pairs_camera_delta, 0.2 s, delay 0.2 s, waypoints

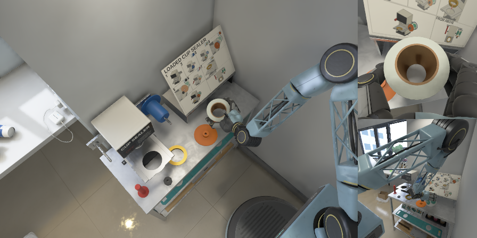R 217 -40 1279, -33 -44 83, 78 -63 -2, 117, tips 0 -72 176, 30 62 178, 0 68 178, -30 66 178. Base. Camera 1281, -7 -45 -89

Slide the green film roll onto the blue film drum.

position x=-20 y=+26 z=-26 rotation rx=+9.3 ry=-1.1 rz=-15.8 grip=-14 thumb thumb_x=+0 thumb_y=+36 thumb_z=-1 index index_x=+0 index_y=-20 index_z=-1 middle middle_x=+0 middle_y=-23 middle_z=+0 ring ring_x=+0 ring_y=-23 ring_z=+0 | base forward=-1 left=+0 turn_left=+0.0
